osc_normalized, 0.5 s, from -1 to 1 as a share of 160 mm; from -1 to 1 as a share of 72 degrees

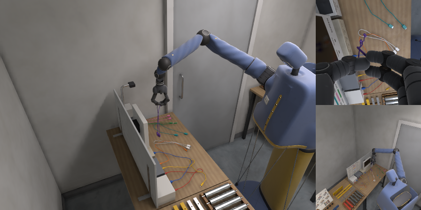R 875 -259 399, -1 2 -100, -100 -8 0, 0, tips 0 -9 159, 15 5 160, -15 5 160. Base. Camera 974 1208 1389, -4 -83 -56, -100 7 -3

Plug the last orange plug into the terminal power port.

[0.000, 0.000, 0.000, 0.000, 0.000, 0.000, 1.00, 0.000, 0.000, 0.000, 0.000, 0.000, 0.000, 0.000, 0.000, 0.000, 0.000, 0.000, 0.000]
